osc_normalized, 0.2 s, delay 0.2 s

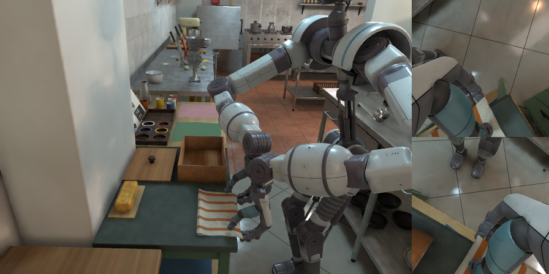R 473 156 8, 68 -12 -73, -72 13 -69, 33, tips 22 29 154, 30 83 155, 6 81 155. L 507 366 9, 68 -12 -72, 71 -12 69, 38, tips 22 -27 153, 30 -85 154, 5 -85 155. Camera 755 1120 727, -15 -89 -43, -99 16 2

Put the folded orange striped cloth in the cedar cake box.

[-0.010, -0.001, 0.016, 0.000, 0.000, 0.000, 0.72, 0.001, 0.023, 0.000, 0.000, -0.023, 0.000, 0.000, -0.023, 0.000, -0.012, -0.001, 0.023, 0.000, 0.000, 0.000, 0.57, 0.000, -0.007, 0.000, 0.000, 0.009, 0.000, 0.000, 0.019, 0.000]
